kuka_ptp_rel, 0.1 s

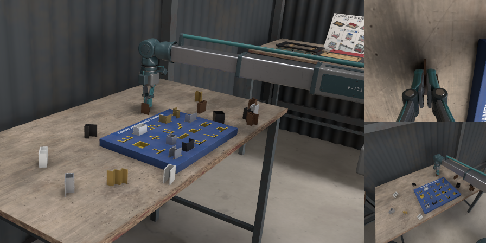R joints -9 91 243 243 0 -91 101, 983 150 891, 0 0 -100, -100 4 0, 2. Torso joints 607. Base. Camera -9 1518 1465, 48 -80 -36, -84 -54 6

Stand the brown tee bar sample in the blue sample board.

PTP_REL {A1 0.00, A2 0.20, A3 0.1, A4 0.1, A5 0.00, A6 -0.20, A7 0.00}
GRIP(0.0)
